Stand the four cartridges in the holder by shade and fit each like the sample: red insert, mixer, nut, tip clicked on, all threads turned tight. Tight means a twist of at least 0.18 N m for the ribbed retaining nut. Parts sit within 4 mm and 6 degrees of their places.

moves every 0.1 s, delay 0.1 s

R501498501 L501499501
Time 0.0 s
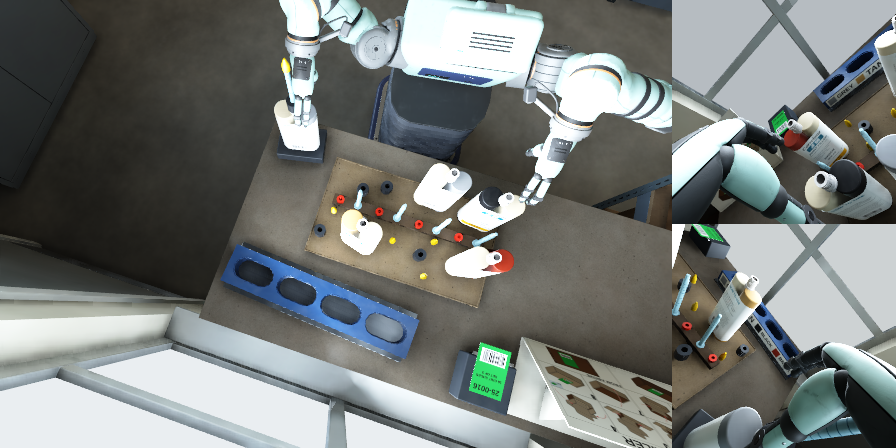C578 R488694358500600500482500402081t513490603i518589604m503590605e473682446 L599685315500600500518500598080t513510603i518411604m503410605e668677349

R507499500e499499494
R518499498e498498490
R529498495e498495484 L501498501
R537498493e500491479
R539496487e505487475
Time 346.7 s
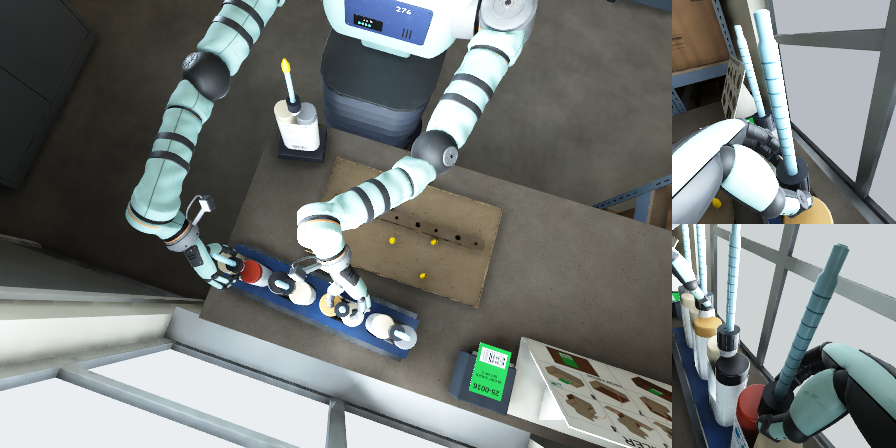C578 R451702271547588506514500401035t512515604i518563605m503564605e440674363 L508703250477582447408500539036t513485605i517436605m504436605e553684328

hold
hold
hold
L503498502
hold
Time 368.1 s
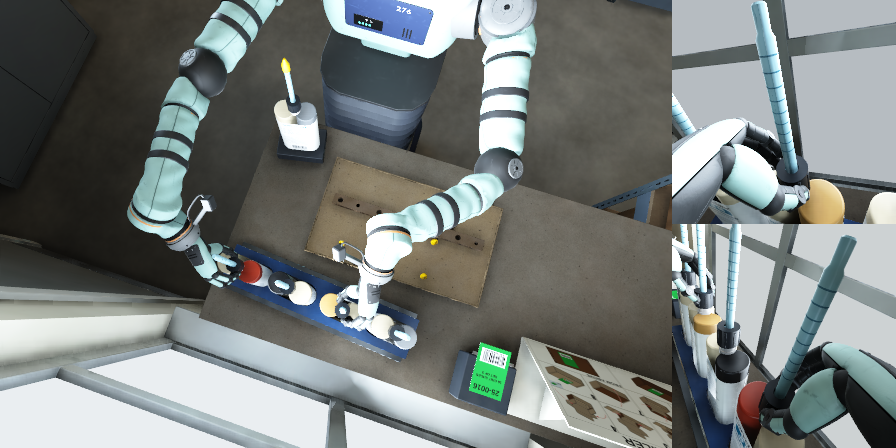C578 R451704271547588506513500401024t513522604i517558605m503558605e438673363 L508704249446582482469500595024t513478604i517441605m504442604e586687320

R501498503500502500500t501518495i500487497m501493498 L501498501500502500500t502473490i500520494m500508498
R500498503500514500500 L501498500500513500500
R501498504500527500500i500488497 L502499499500524500500i499520493
R502498506500537500500t501520493i499487496m500492498 L502498499500531500500
R502499506500544500500t502524491i499485495m500491497 L501498498500535500500
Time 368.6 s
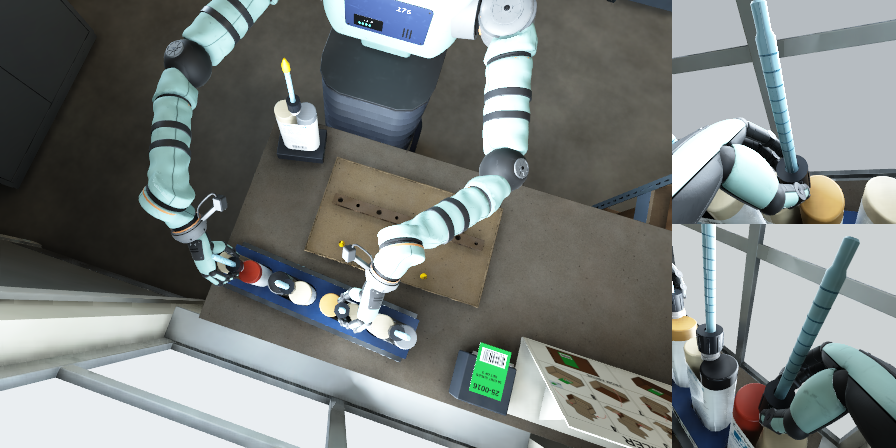C578 R451703272545589490477501403024t512522604i518558605m504559605e426674372 L509704249443582500500500600023t515479604i519443605m503444604e589687319

R503500505500548500500t503526490i499483494m500490497 L501498498499527501500
R503500504500550499500 L501497500t498471489i499517494m501505499
R503499503499549500500m500489496e520486482 L501497501500504501500
R503498503499545500500
R502498502500532500500
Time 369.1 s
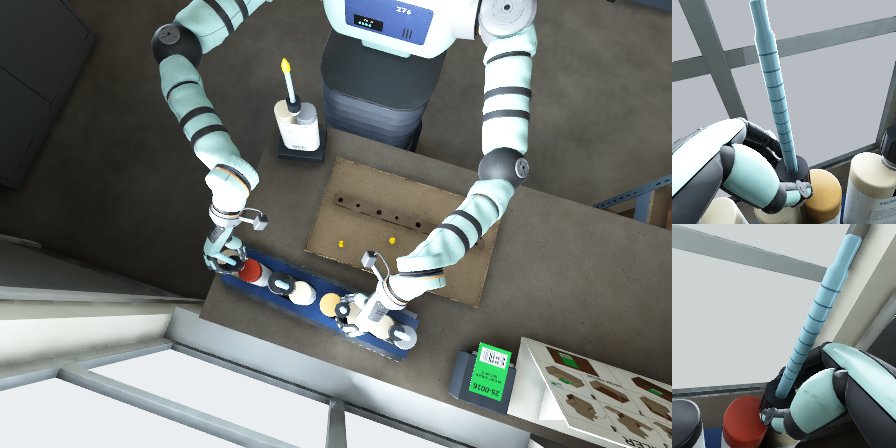C578 R452704272524588459414500450023t512522604i519557605m504559605e427666371 L508704248444582513524500597023t518479605i518444604m503444604e588686319

R501498502500514501500 Lt495471489
Rt503522492i498485495m500491497
R500498502500501500500t503518495i498488497m500493498
R500498502t503519494i499487496m500492497
Rt504522492i499485495m501491497
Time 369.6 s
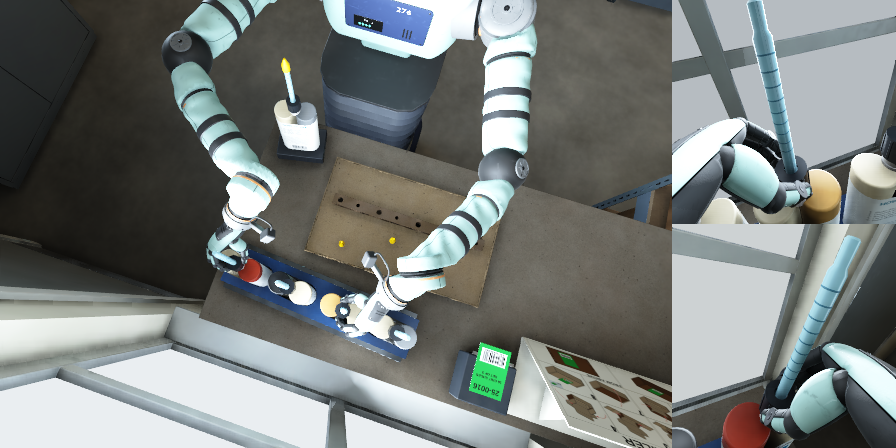C578 R452704272515588455405500468023t513522604i518557605m503558605e433664366 L508704248444582513523500597022t517479605i518444604m503444604e588686319

Rt504525491i499483495m501490497 Lt495472488
Rt503519494i499488496m500493498 Lt496480493i499512497m501504499
Rt500506499i500496499m500498499 L501497502500500500500t498494499i500503500m500501500
R500498502500499500500t500499500i500501500m500501500 Lt500501500i500499500m500499500
Rt500499500i500501500m500501500 L501498502t500501500i500499500m500499500
R500499502500496500500t500499500i500502500m500502500 L501498502500497500500t500501500i500498500m500498500e500496500
R500499501500482500500t500498500i500502500m500503500 L501499504500482499500t500501500i500498500m500497500e505497500
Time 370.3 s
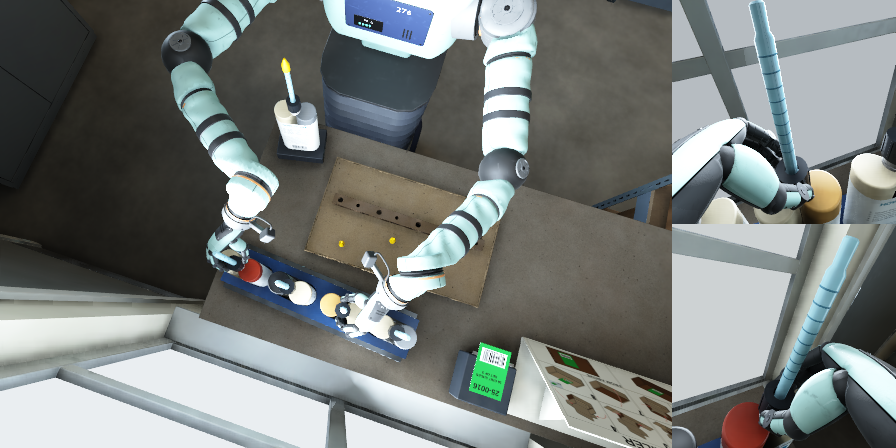C578 R452704272515588455406500467028t513519604i518559605m503560605e433665367 L508704248444582513522500597027t517482605i518441605m503442604e588685319

R499498500501466499500t500495500i500504500m500504500 L501498505500466499500t498505499i500495500m500495500e502500500
R497499500501455499500i500504500 L499499507500457500500t497504499
R497498500500451500500t500497500i500503500 L498498506500452500500t496502500m500497501
R497498499499452500500i500501500 L497497505499452500500
R498498498499456499500i500499500 L498498504499456500500
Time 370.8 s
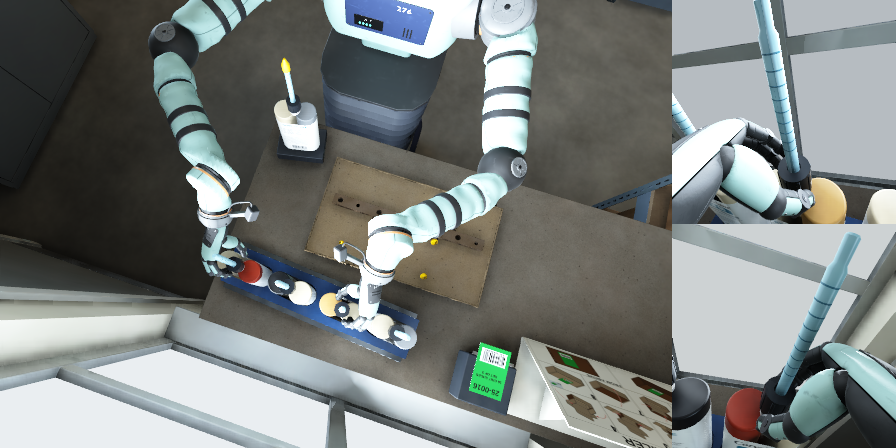C578 R451704272540589478451501413037t513515604i518565605m503564605e424670374 L509704249449582474453499589036t514486604i518436605m503437605e580686320

R500498499499472499500 L499498504499472500500t499499500
R502498500
R503497501499498500500
hold
hold
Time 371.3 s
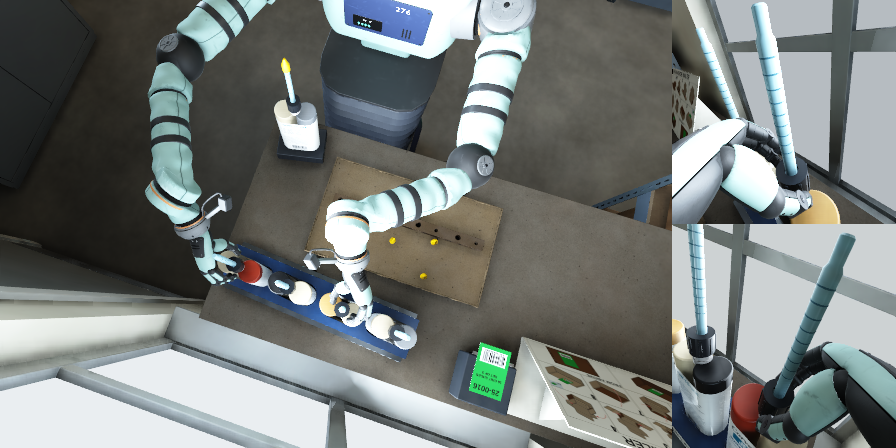C578 R451704271546588492483500402037t512515604i518564605m503564605e427673372 L508704249461582458427500568036t513485605i518436605m503436605e572685321

hold
hold
L501499501
R501498501 L501499501
hold
